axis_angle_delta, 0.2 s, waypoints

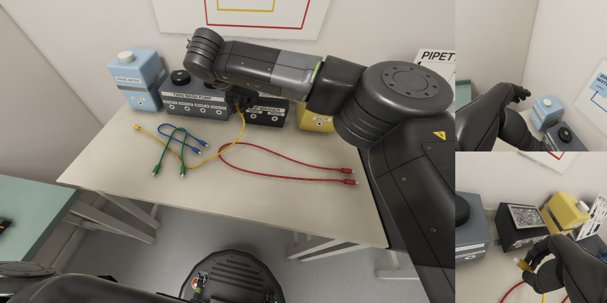R 556 80 140, 6 6 -100, 68 -73 0, 8, tips 16 35 124, 24 61 125, 7 56 125, -10 42 56, -22 42 51. L 406 331 465, 76 -9 -64, -17 -98 -7, 96, tips 15 12 123, 21 -106 124, 4 -106 125, -13 -107 122, -28 -104 102. Base. Head 12 46. Camera 134 20 483, 58 14 -80, 20 -98 -2

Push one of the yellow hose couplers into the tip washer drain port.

right position: 0.0 -0.2 0.0; gripper: 0.0; thumb: 0.3 2.7 -1.2; index: -0.2 -1.3 -0.5; middle: -0.1 -1.2 -0.7; ring: 0.0 0.0 0.0; little: 0.0 0.0 0.0
left position: 0.0 -0.2 0.1; rotation: 0.29 -0.08 -0.95 0.1
base: 0.0 0.0 0.0
